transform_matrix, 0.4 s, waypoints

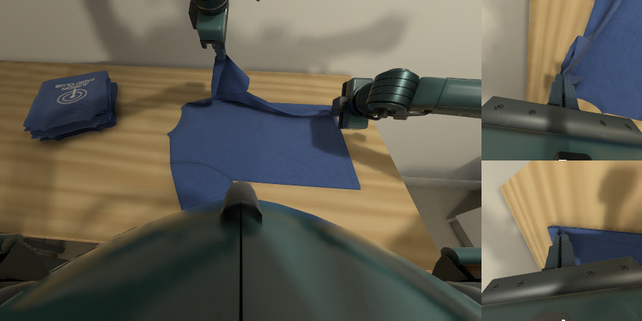R 524 -274 32, 66 -5 -75, -75 5 -66, 2. L 583 49 167, 42 -3 -91, -90 7 -42, 2. Base. Head 0 54. Camera 102 0 380, 58 0 -81, 0 -100 0
right matrix: -0.073 -0.745 0.663 0.524 -0.997 0.052 -0.051 -0.274 0.004 -0.665 -0.747 0.032; gripper: 0.002
left matrix: -0.079 -0.903 0.422 0.583 -0.997 0.071 -0.034 0.049 0.001 -0.424 -0.906 0.167; gripper: 0.002
base: 0.000 0.000 0.000
head: 0.001 0.950

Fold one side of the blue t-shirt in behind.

right gripper: 0.001
left matrix: -0.079 -0.913 0.401 0.612 -0.997 0.071 -0.034 0.051 0.003 -0.402 -0.916 0.183; gripper: 0.000
